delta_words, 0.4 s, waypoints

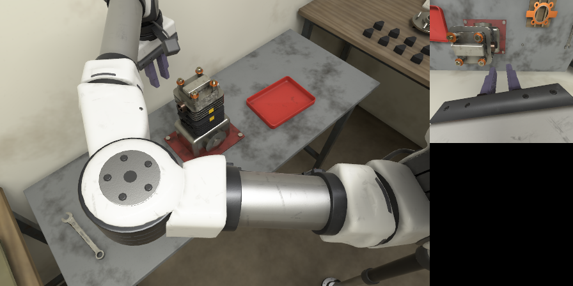R -143 449 475, 0 100 1, -60 1 -80, 22. Base. Camera 1458, -4 84 55, 100 4 0

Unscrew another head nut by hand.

R right 38 down 23 away 32 cw 13 B500500500
